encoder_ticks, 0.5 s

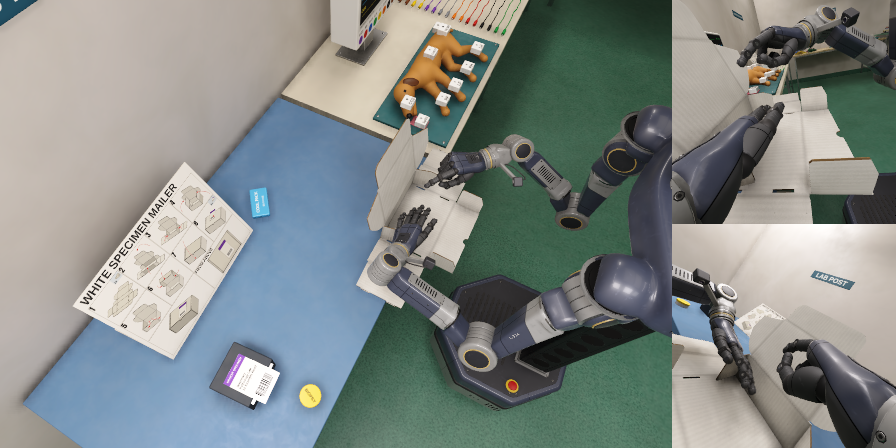R joints 22 3 -25 120 47 -59 -35, 464 -37 933, 45 46 -76, 58 50 64, 0, tips 33 78 95, 28 110 121, 5 40 64, -10 38 58, -22 37 55. L joints 38 37 -45 75 86 -97 -48, 436 98 832, -38 -39 -84, -31 91 -27, 30, tips 55 -104 74, 27 -143 97, 4 -154 102, -18 -145 97, -40 -125 80. Torso joints 517. Base. Camera 407 691 1923, 23 -42 -88, -88 -48 0
2293,2084,1766,3417,2587,1374,1646,0,33,78,95,28,110,121,5,40,64,-10,38,58,-22,37,55,2476,2467,1539,2901,3026,942,1507,30,55,-104,74,27,-143,97,4,-154,102,-18,-145,97,-40,-125,80,517,0,0,2048

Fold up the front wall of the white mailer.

2303,1648,1886,3501,2832,1446,1247,0,33,77,94,29,110,121,5,40,64,-10,38,59,-22,37,55,2467,2466,1536,2862,3033,934,1517,29,55,-104,74,27,-143,97,4,-154,102,-18,-144,98,-40,-122,85,517,0,0,2048
